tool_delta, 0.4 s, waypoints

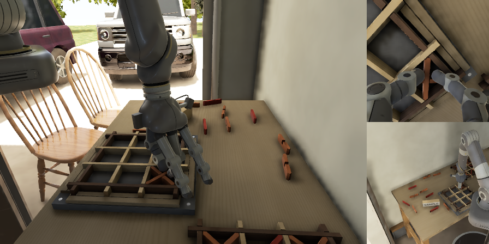R -49 339 446, 6 99 -10, 65 -11 -75, 11, tips 0 -18 175, 30 107 170, 0 17 178, -30 108 170. Base. Camera 396, -1 44 90, 100 3 0

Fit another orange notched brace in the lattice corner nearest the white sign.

R538487461501501493508t500496501i500511493m500503500r500509493 B500500500
